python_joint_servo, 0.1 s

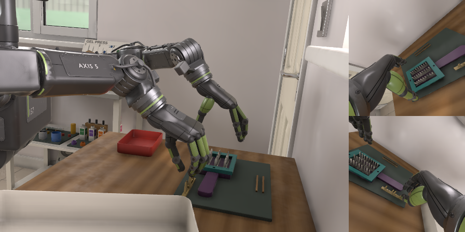R joints 129 65 -122 119 64 -65 78, 503 -299 870, 15 7 -99, 95 -28 12, 12, tips 15 34 124, 21 60 125, 4 60 125, -13 61 121, -28 63 109. L joints 100 -3 -85 60 69 -72 46, 595 -118 890, 1 0 -100, -94 33 -1, 96, tips 15 12 123, 21 -105 124, 4 -107 125, -13 -107 122, -28 -104 103. Torso joints 224. Base. Camera 426 -956 1137, 6 97 -24, 100 -4 7
right.servo_j([2.246, 1.140, -2.137, 2.078, 1.115, -1.140, 1.359])
right.gripper.move(0.012)
right.move_thumb(0.015, 0.034, 0.124)
right.move_index(0.021, 0.060, 0.125)
right.move_middle(0.004, 0.060, 0.125)
right.move_ring(-0.013, 0.061, 0.121)
right.move_little(-0.028, 0.063, 0.109)
left.servo_j([1.740, -0.051, -1.479, 1.040, 1.207, -1.259, 0.811])
left.gripper.move(0.096)
left.move_thumb(0.015, 0.012, 0.123)
left.move_index(0.021, -0.105, 0.124)
left.move_middle(0.004, -0.107, 0.125)
left.move_ring(-0.013, -0.107, 0.122)
left.move_little(-0.028, -0.104, 0.103)
torso.move(0.224)
base.move(0.000, 0.000, 0.000)

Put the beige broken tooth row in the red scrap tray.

right.servo_j([2.203, 1.088, -2.138, 2.074, 1.080, -1.120, 1.422])
right.move_thumb(0.015, 0.033, 0.124)
right.move_index(0.021, 0.061, 0.125)
right.move_ring(-0.012, 0.061, 0.121)
left.servo_j([1.767, 0.093, -1.464, 1.166, 1.245, -1.286, 0.785])
left.move_index(0.021, -0.107, 0.124)
left.move_little(-0.028, -0.105, 0.102)
